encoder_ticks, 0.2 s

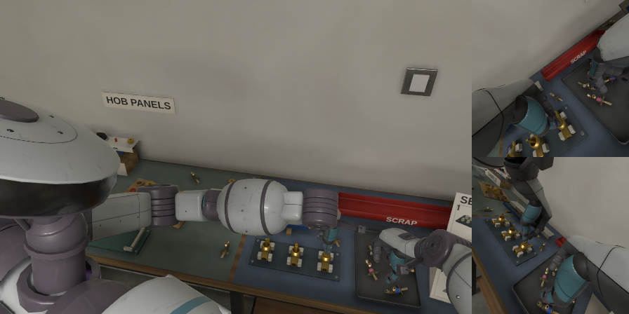R joints 110 66 -118 99 113 -26 -30, 689 -323 98, 3 12 -99, 70 70 11, 28, tips 21 24 153, 22 91 155, 9 54 93. L joints 72 8 -70 95 23 -103 83, 677 -162 92, -7 -2 -100, -96 -27 7, 0, tips 31 -50 153, 30 -69 152, 8 -44 93. Torso joints 525. Base. Camera -62 -386 954, 66 47 -59, 56 -83 -3
3304,2802,706,3179,3338,1750,1707,28,21,24,153,22,91,155,9,54,93,2871,2140,1250,3124,2305,877,2997,0,31,-50,153,30,-69,152,8,-44,93,525,0,0,2048

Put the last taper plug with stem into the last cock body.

3303,2802,706,3179,3338,1750,1707,27,21,25,153,22,91,155,9,55,93,2870,2142,1244,3122,2305,884,3000,0,33,-65,148,29,-58,148,8,-44,93,525,0,0,2048
